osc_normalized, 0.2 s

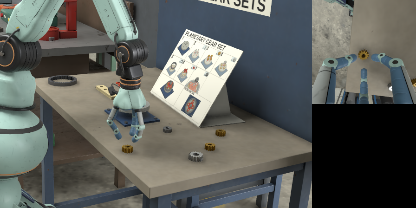R 203 -330 55, 0 0 -100, 95 -32 0, 41, tips 0 -28 146, 25 15 146, -24 14 146. Base. Camera -443 -1565 619, 49 82 -32, 87 -50 5

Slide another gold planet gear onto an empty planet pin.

[-0.004, 0.003, -0.116, 0.001, 0.001, 0.101, 0.42, 0.000, 0.000, 0.000, 0.000, 0.000, 0.000, 0.000, 0.000, 0.000, 0.000, 0.000, 0.000]
